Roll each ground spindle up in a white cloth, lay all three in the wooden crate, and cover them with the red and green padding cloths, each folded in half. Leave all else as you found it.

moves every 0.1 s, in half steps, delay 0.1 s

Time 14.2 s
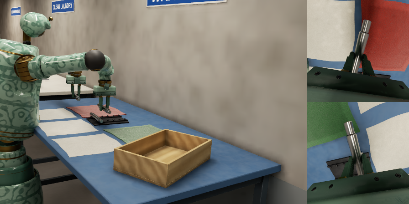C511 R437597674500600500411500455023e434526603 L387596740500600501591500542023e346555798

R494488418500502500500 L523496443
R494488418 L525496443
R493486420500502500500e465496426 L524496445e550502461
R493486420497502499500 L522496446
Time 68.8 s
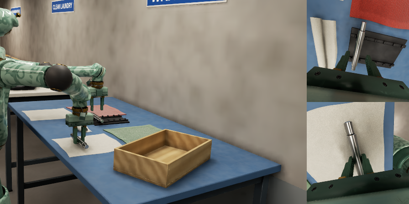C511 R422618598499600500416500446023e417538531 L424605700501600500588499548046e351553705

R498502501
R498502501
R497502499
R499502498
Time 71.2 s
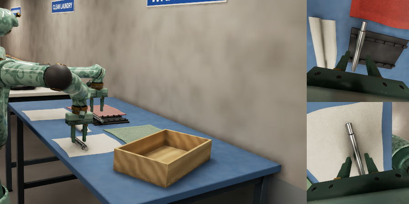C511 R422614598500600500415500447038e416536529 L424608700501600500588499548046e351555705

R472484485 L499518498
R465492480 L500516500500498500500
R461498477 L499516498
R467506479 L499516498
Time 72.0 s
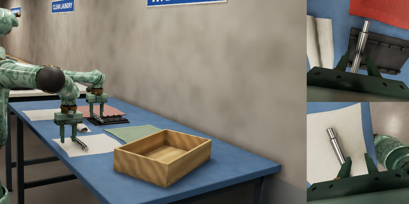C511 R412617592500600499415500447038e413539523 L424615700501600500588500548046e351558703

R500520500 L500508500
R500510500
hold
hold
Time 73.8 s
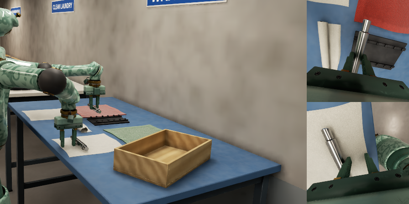C511 R412620592500600500415500447038e413540524 L417603702500600501587500549023e345555714

L417496522
L413498522
L413498522
L413498524499498503500
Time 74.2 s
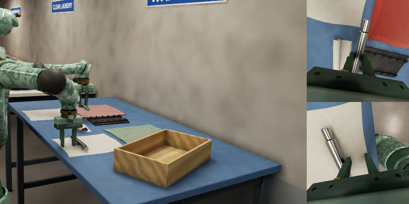C511 R412620592500600500415500447038e413540524 L399603706500600500587500550023e331557729

L413498524
L413498524500498500500
L415498523
L415498523
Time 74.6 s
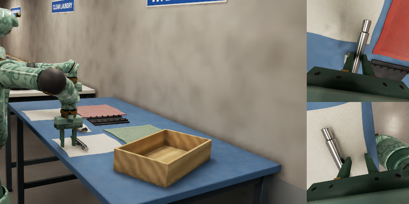C511 R412620592500600500415500447038e413540524 L382603711501600500586499551023e315557739

L413496524499498503500
L413496524
L413498522
L414498521500498500500
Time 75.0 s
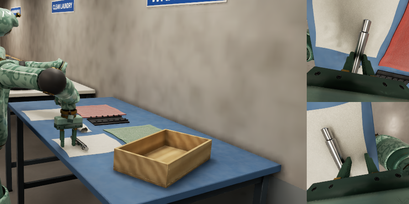C511 R412620592500600499415500447038e413540524 L364603716500600500585500552023e298556744

L413498524
L413498524
L417502522499498503500
L429512520
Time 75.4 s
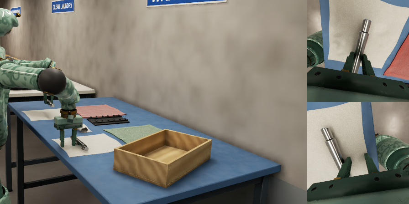C511 R412620592500600499415500447038e413540524 L347604721500600500585500553023e279554746

L445526515
L466544508
L486552503
L496548500
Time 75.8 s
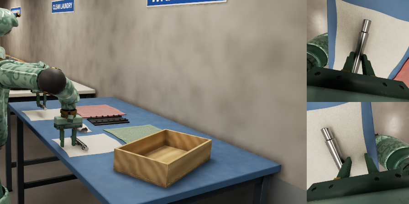C511 R412620592500600499415500447038e413540524 L339613723499600500585501553023e270555745

L500534500
L499516498
hold
hold
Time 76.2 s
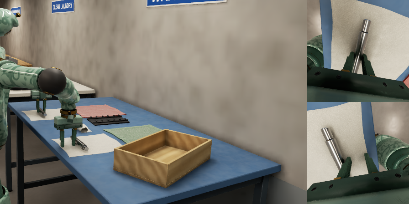C511 R412620592500600499415500447038e413540524 L339618723499600500585501553023e270558744

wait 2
L500498500
L498500501502500499500
L497502499
L497502499
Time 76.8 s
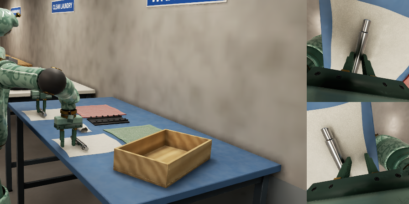C511 R412620592500600499415500447038e414540524 L339619723500600500585500553023e270558744

L499502498
L499502498
L499502498
L500502500
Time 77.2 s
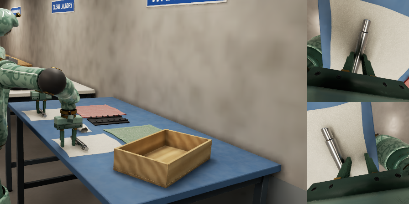C511 R412620592500600499415500447038e413540524 L339620723500600500585500553023e270558744

L500502500
L498504501
L499496498
hold
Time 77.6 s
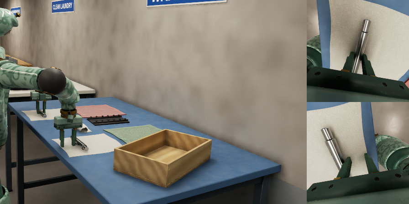C511 R412620592500600499415500447038e413540524 L339620723500600500585500553023e270558744

L500496500
hold
hold
hold
L499500498500500500515
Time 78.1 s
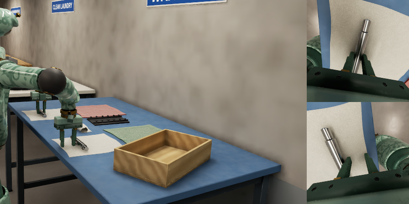C511 R412620592500600499415500447038e413540524 L339620723500600500585500553023e270558744

hold
hold
hold
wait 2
L498488501
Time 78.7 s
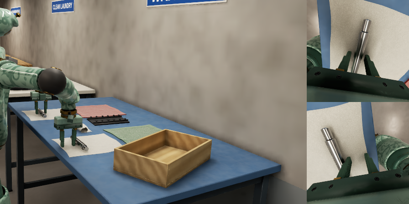C511 R412620592500600499415500447038e413540524 L339620723500600500585500553038e270558744

L497476499
L496466497499500498500
L493464495
L482472491
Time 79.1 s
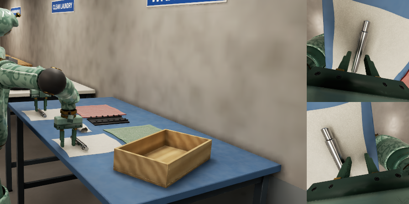C511 R412620592500600499415500447038e414540524 L338614723501600500585500553038e269556744

L471486483
L464494478
L460500475
L467508479
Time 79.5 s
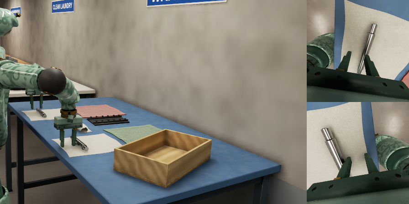C511 R412620592500600499415500447038e414540524 L331612719501600500585499553038e263553744

L474516484
L485526492
L494532496
L499528498
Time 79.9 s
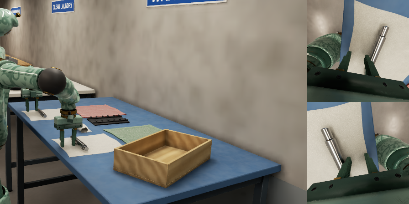C511 R412620592500600499415500447038e413540524 L328617716500600500585500553038e261554743

L499520498
L500510500
hold
hold
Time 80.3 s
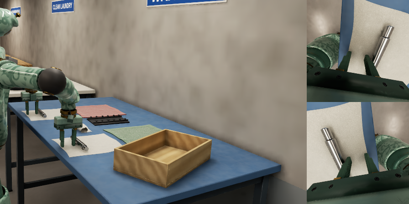C511 R412620592500600499415500447038e413540524 L328620716500600500585500553038e261555743

hold
L499500498
L499502498
L499504498
L500504500
L500504500
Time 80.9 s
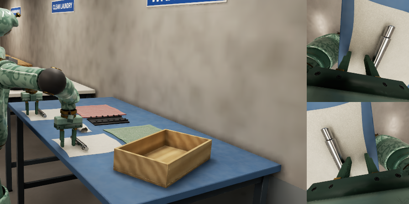C511 R412620592500600499415500447038e413540524 L328621716500600500585500553038e261555743

L500504500
L500504500
L500504500
L500500500
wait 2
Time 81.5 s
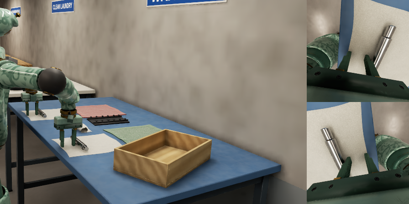C511 R412620592500600499415500447038e414540524 L328622716500600500585500553038e261556743

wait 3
L498500501500498500497
L501500502
L503500501502500499497
L504500503
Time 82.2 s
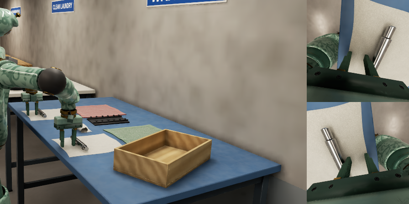C511 R412620592500600499415500447038e413540524 L328622716500600500584500554032e262556743

L504500503500500500497
L504500503
L504500503500500500497
L504500503
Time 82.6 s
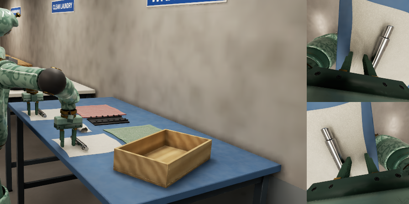C511 R412620592500600499415500447038e413540524 L329622717500600500584500554026e262556743

L505502502500500500497
L505502502
L504504503500500500497
L504504503
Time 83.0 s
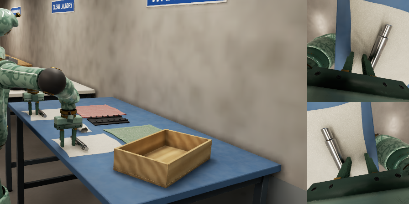C511 R412620592500600499415500447038e413540524 L330622717500600500584500554021e263556743

L504504503502500499497
hold
L500504500500500500497
hold
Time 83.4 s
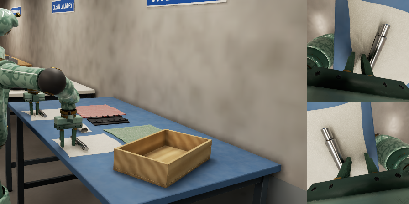C511 R412620592500600499415500447038e414540524 L331622718500600500584500554015e264557743

L498504501500500500497
hold
R500502500 L498504501500500500497
R500504500
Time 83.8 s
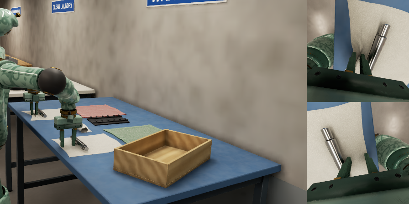C511 R412620592500600500415500447038e414540524 L331622718500600500584500554009e264557743

R500506500 L500504500500500500497
hold
R500500500 L500500500500500500497
hold
